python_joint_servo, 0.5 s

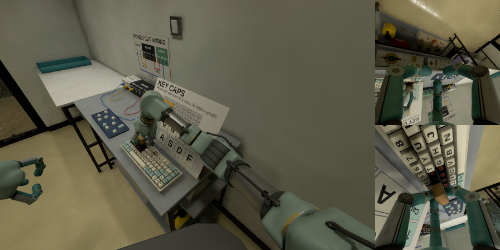R joints 65 1 -44 67 77 -108 9, 670 29 66, 35 28 -89, 30 87 39, 14, tips 0 -13 144, 22 11 146, -7 -4 141. L joints 71 71 -62 131 -144 98 114, 482 329 135, 54 -4 -84, 7 100 -1, 25, tips 0 21 133, 18 -10 133, -17 -10 133. Torso joints 265. Base. Camera 109 -22 535, 77 -23 -60, -28 -96 0
right.servo_j([1.140, 0.023, -0.760, 1.166, 1.340, -1.880, 0.166])
right.gripper.move(0.014)
right.move_thumb(0.000, -0.013, 0.144)
right.move_index(0.022, 0.011, 0.146)
right.move_middle(-0.007, -0.004, 0.141)
left.servo_j([1.248, 1.241, -1.084, 2.282, -2.519, 1.707, 1.991])
left.gripper.move(0.025)
left.move_thumb(0.000, 0.021, 0.133)
left.move_index(0.018, -0.010, 0.133)
left.move_middle(-0.017, -0.010, 0.133)
torso.move(0.265)
base.move(0.000, 0.000, 0.000)

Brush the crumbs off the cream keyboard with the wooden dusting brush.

right.servo_j([1.134, 0.008, -0.773, 1.177, 1.331, -1.880, 0.189])
right.gripper.move(0.000)
right.move_thumb(0.001, -0.004, 0.140)
right.move_index(-0.008, -0.011, 0.124)
right.move_middle(0.018, -0.001, 0.125)
left.servo_j([1.249, 1.239, -1.085, 2.282, -2.520, 1.708, 1.991])
left.move_thumb(0.000, 0.020, 0.133)
left.move_index(0.018, -0.011, 0.133)
left.move_middle(-0.018, -0.011, 0.133)
